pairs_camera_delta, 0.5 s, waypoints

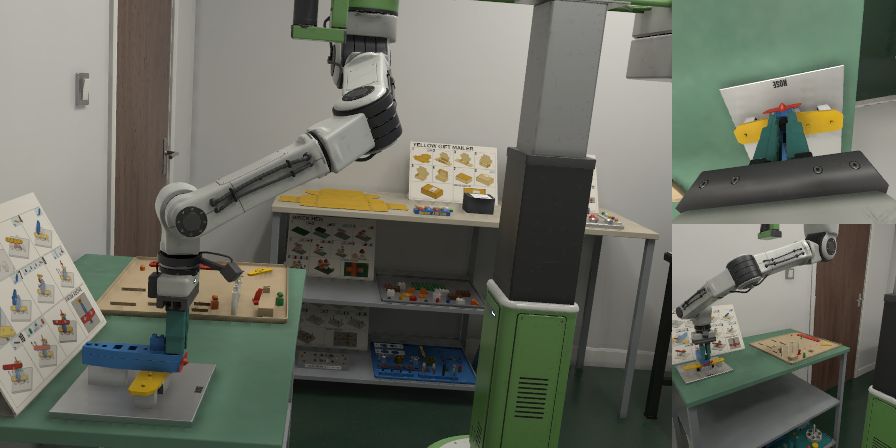R -259 194 1174, -8 98 20, 0 20 -98, 13. Base. Camera 528, 7 -98 -20

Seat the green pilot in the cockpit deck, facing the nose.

position x=+0 y=-4 z=-1 rotation rx=+0.0 ry=-0.4 rz=+0.0 grip=+13 | base forward=+0 left=+0 turn_left=+0.0
